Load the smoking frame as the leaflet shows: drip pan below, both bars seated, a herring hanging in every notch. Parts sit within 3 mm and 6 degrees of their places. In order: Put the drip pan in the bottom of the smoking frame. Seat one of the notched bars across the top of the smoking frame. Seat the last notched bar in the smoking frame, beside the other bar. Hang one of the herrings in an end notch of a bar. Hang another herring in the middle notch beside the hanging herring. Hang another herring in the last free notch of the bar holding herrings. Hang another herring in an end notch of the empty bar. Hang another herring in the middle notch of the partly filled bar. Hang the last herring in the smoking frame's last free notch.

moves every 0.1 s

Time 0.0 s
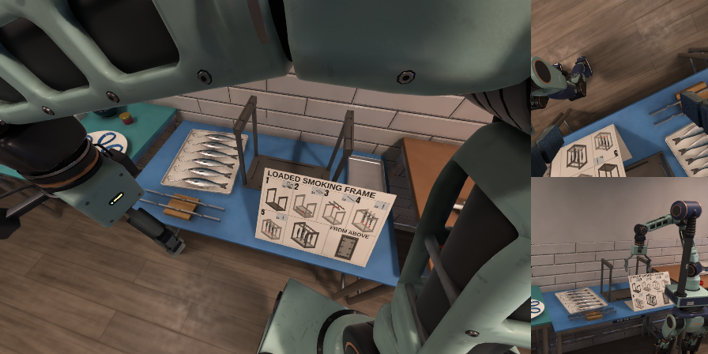C552 R446589287500600500411500545138e530503269 E527553

hold
R500503500
R500510500e500509500
R500518500e500518500
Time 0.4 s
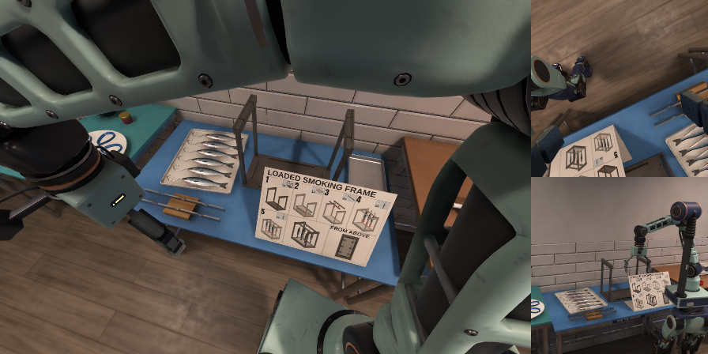C552 R446590287500600500411500545138e530502269 E527553

R500523500e500522500
R500525500e500522501
R500523500e500521501
R500520500e500520500
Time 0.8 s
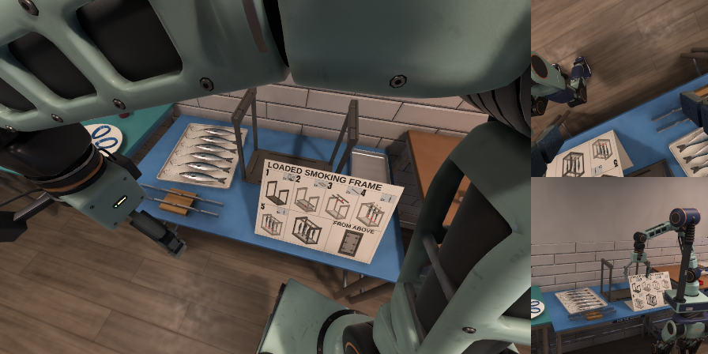C553 R446591287500600500411500545138e530503269 E527553

R500513500e501519498
Re501511498
hold
hold
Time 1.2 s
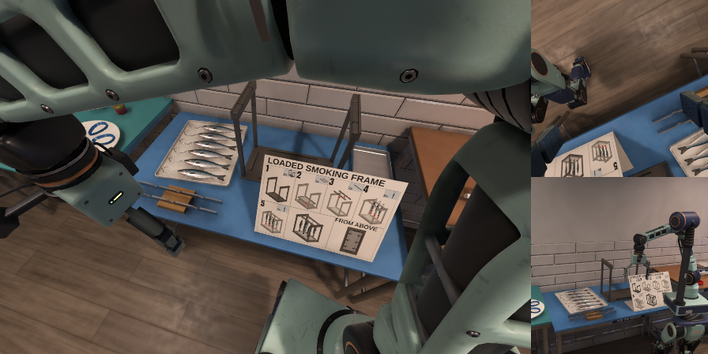C552 R446589287500600500411500545138e530504269 E527553

hold
hold
B502501502
B509505514
B519511531
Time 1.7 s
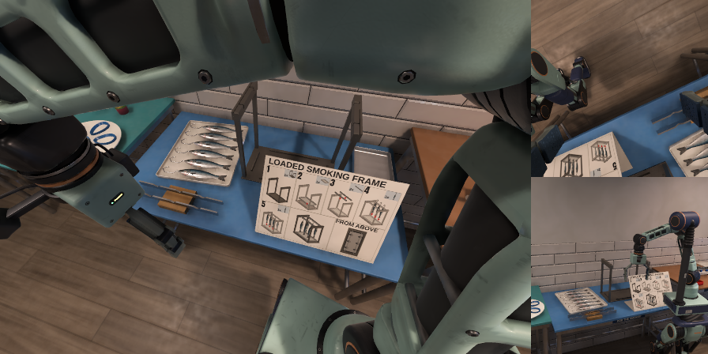C552 R446589287500600500411500545138e530504269 E527553

B529517547
B534520555
B533519554
B527515545
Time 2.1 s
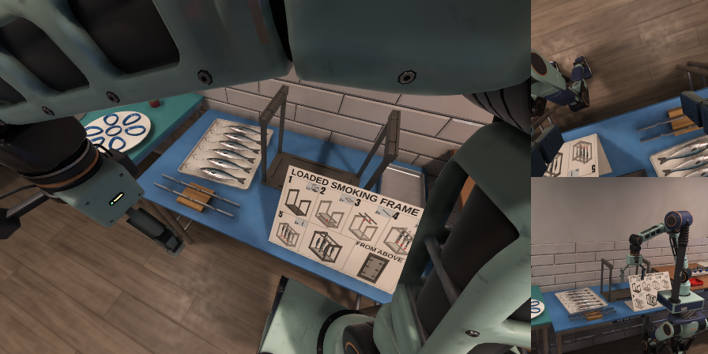C553 R446589287500600500411500545138e530503268 E527553

B517509528
hold
hold
hold
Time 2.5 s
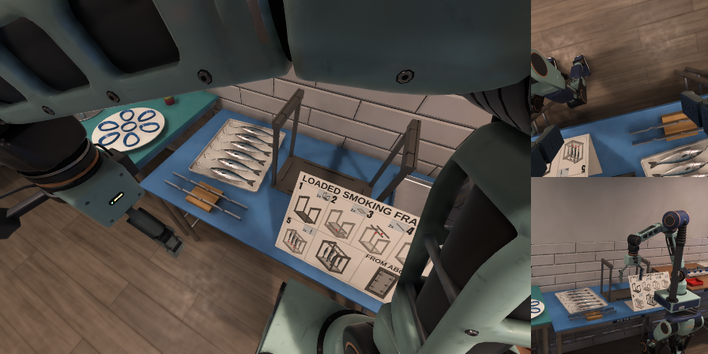C552 R446589287500600500411500545138e530504269 E527553

hold
hold
hold
R508501509498500499460
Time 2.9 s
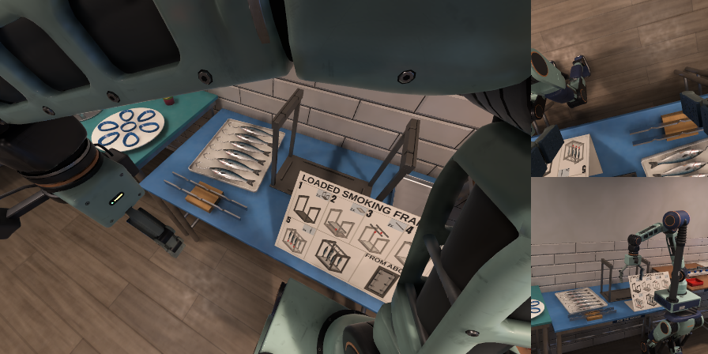C552 R446589288501600500411501545138e530503269 E527553

R518501518496500498460
R529501527494500497460
R537502532493500496460
R541502534494500496460
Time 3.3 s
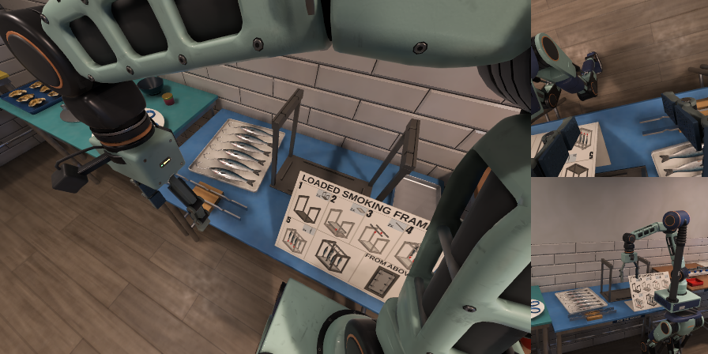C553 R460590300505599491411509545098e534504271 E527553

R543501532494500496460e516502508
R545500529494500497460e517501506
R547500529495501498460e517500502
R547499525496501498467
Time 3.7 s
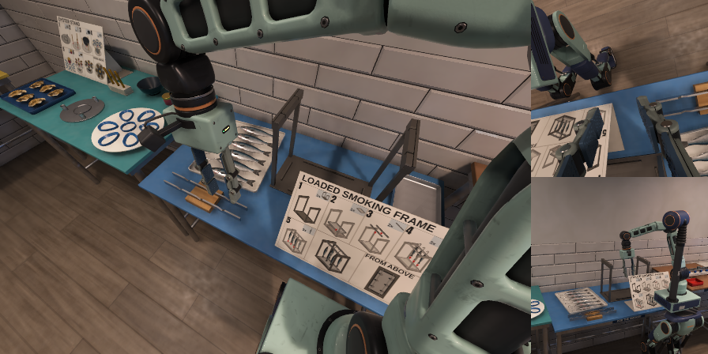C553 R480590313508598482412515545040e542504273 E527553

R548498524496500498500
R549498523496500498500
R550498521497500499500
R549497518498500499500
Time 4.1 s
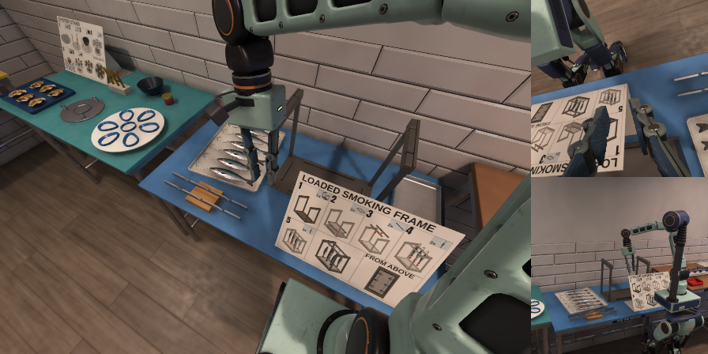C553 R501589322509597477412518544028e548504271 E527553

R551497517498500499500
R551497517e514500496
R552497515499500500500
R552496511
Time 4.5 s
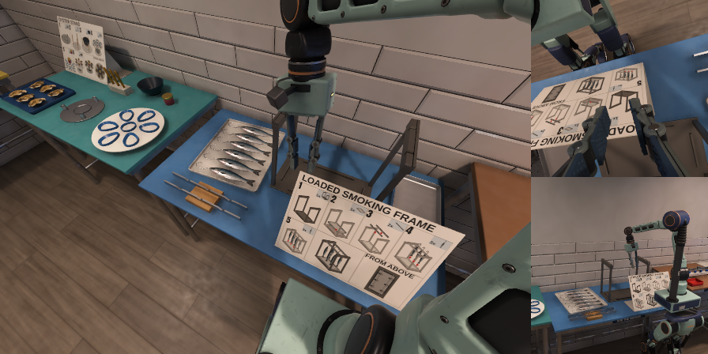C553 R524588329508596474412519543028e554504269 E527553

R552495510
R553495508500501500500
R554495507
R554495505501500500500
